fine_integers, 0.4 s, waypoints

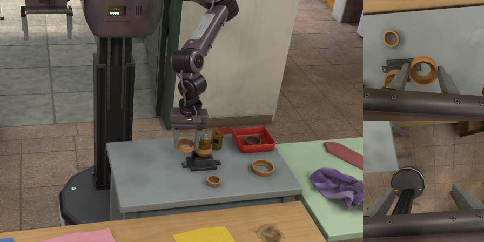R 448 -285 439, 0 0 -100, 0 -100 0, 110. L 610 114 128, 1 0 -100, -17 -98 0, 53. Base. Camera 1930 -336 1094, -80 26 -53, 26 96 8
44768,-28533,43884,-31388,1,43,11000,60953,11399,12753,31281,-2742,110,5317,0,0,0

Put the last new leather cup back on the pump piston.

44819,-28339,43884,-31407,5,21,11000,56564,18253,15753,31386,-467,46,5154,4,42,5
